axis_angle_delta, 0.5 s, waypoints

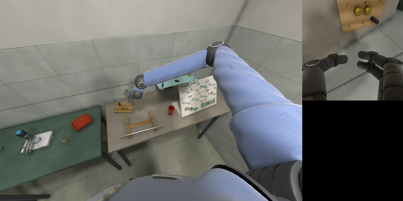R 818 61 137, 68 20 -70, 20 87 44, 24, tips 0 -24 158, 15 22 160, -15 23 160. Base. Camera 137 -16 790, 67 -9 -74, -14 -99 0

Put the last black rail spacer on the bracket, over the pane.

position: -1.3 14.1 -6.2; rotation: -0.81 0.47 0.35 11.6; gripper: 2.4; thumb: 0.0 0.0 0.0; index: 0.0 0.0 0.0; middle: 0.0 0.0 0.0
